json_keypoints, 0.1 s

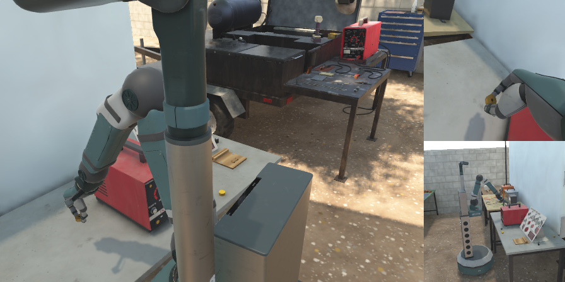R 521 -29 152, 0 0 -100, 100 -10 0, 9, tips 15 31 124, 15 65 125, 6 44 63. Base. Camera -250 437 816, 46 -76 -46, -86 -51 -2
{"arm": {"points": [520.7, -29.1, 272.4, 506.3, -27.6, 152.4, 534.9, -30.4, 152.4], "thumb": [14.6, 30.6, 124.3], "index": [15.0, 64.5, 125.2], "middle": [6.3, 44.1, 62.7]}, "base": [0.0, 0.0, 0.000]}

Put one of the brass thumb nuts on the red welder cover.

{"arm": {"points": [519.5, -29.0, 273.1, 509.7, -27.9, 153.1, 529.6, -29.8, 153.1], "thumb": [16.4, 45.8, 119.6], "index": [17.3, 50.0, 120.3], "middle": [6.3, 44.2, 63.4]}, "base": [24.9, 0.2, 0.023]}
